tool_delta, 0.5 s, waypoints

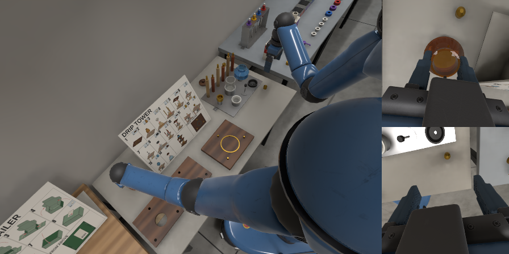R 315 792 795, 0 100 0, 64 0 77, 94. L -401 901 272, -27 94 22, 63 0 78, 46. Base. Camera 988, -11 86 49, 99 12 0

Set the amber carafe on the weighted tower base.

R500500500500500500500 L466519447500499500495 B499500500
